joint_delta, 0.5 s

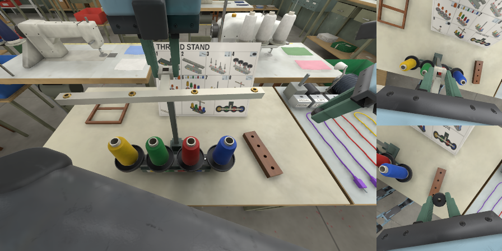R joints 118 50 -58 110 -82 103 -1, 493 -221 1003, 12 23 -97, 88 -47 0, 29. L joints 159 34 -89 111 -64 100 99, 419 131 1092, 16 6 -98, 34 -94 0, 27. Torso joints 328. Base. Head 17 53. Camera 210 21 1220, 57 17 -80, 29 -96 0

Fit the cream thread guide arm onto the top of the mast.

R500500500500500500500485 L473512486541471467531483
